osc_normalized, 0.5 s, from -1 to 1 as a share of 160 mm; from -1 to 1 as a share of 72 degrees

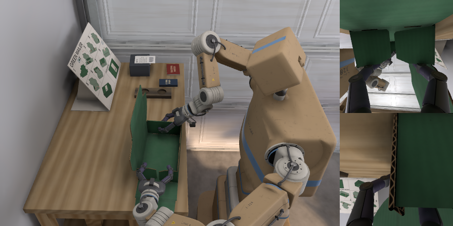R 462 -112 864, 75 -2 -66, 2 100 0, 4, tips 0 -11 143, 0 10 143. L 454 135 897, -4 -98 -21, 100 -5 2, 74, tips 0 45 146, 0 -45 147. Base. Camera 362 853 1825, 5 -74 -67, -100 -7 1

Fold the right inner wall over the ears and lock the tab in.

[-0.002, 0.014, -0.068, -0.004, -0.073, -0.007, 1.00, 0.000, -0.014, 0.008, 0.000, 0.019, 0.013, 0.000, 0.000, 0.000, 0.000, 0.000, 0.000, -0.14, 0.000, 0.000, 0.000, 0.000, 0.000, 0.000, 0.000, 0.000, 0.000]
